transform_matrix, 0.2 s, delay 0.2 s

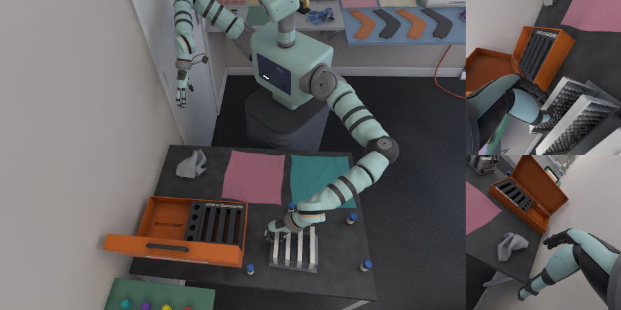R 430 -176 274, 0 0 -100, 86 50 0, 81, tips 13 -10 103, 18 89 104, 3 90 105. L 541 440 86, 17 20 -96, -63 78 5, 12, tips 12 -26 104, 18 -51 106, 4 -51 105. Base. Camera 805 623 1010, -34 -49 -80, -75 66 -8
right matrix: -0.502 0.865 0.000 0.430 0.865 0.502 -0.001 -0.176 -0.001 0.000 -1.000 0.274; gripper: 0.081; thumb: 0.013 -0.010 0.103; index: 0.018 0.089 0.104; middle: 0.003 0.090 0.105
left matrix: -0.757 -0.630 0.174 0.541 -0.600 0.775 0.198 0.440 -0.260 0.046 -0.965 0.086; gripper: 0.012; thumb: 0.012 -0.026 0.104; index: 0.018 -0.051 0.106; middle: 0.004 -0.051 0.105
base: 0.000 0.000 0.000

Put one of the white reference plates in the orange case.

right matrix: -0.502 0.865 -0.001 0.430 0.865 0.502 0.001 -0.176 0.001 0.000 -1.000 0.274
left gripper: 0.000; thumb: 0.014 -0.042 0.099; index: 0.017 -0.039 0.102; middle: 0.004 -0.048 0.103
